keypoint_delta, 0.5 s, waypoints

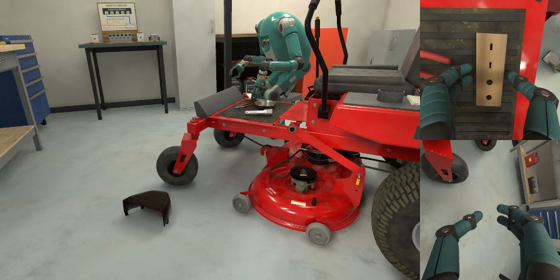R 197 380 2522, -64 56 -53, -66 -75 -1, 25, tips 0 -22 145, 12 20 146, -12 20 146. L 326 460 1953, -18 98 11, 55 0 84, 63, tips 0 41 145, 12 -39 146, -12 -39 146. Base. Camera 947, -1 37 93, 100 3 0

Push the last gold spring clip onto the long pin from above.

R499500499500500501500500501 L492469538483508469529496459t500500500i500500500m500500500 B500500500
